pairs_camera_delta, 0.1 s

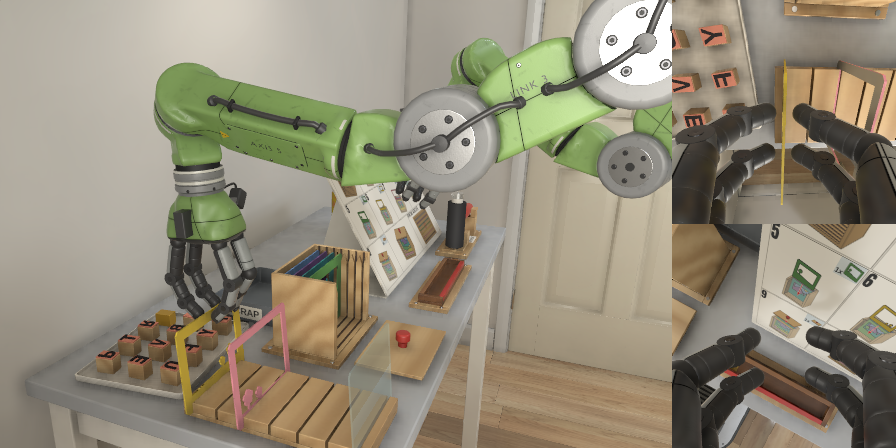R 142 -55 1036, -43 88 21, -11 -29 95, 34, tips 18 -25 147, 18 25 147, -18 25 147, -18 -25 147. L -154 104 721, 6 96 26, 92 5 -39, 12, tips 19 14 147, 18 -14 147, -18 -14 146, -18 14 146. Base. Camera 427, 1 -96 -29

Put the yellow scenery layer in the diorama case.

R: position x=+0 y=+0 z=+0 grip=+1 thumb thumb_x=+0 thumb_y=+0 thumb_z=+0 index index_x=+0 index_y=+0 index_z=+0 middle middle_x=+0 middle_y=+0 middle_z=+0 ring ring_x=+0 ring_y=+0 ring_z=+0 | L: position x=+0 y=+0 z=+0 rotation rx=+0.1 ry=+0.0 rz=+0.1 grip=-1 thumb thumb_x=+0 thumb_y=-1 thumb_z=+0 index index_x=+0 index_y=+2 index_z=+0 middle middle_x=+0 middle_y=+1 middle_z=+0 ring ring_x=+0 ring_y=-1 ring_z=+0 | base forward=+0 left=+0 turn_left=+0.0
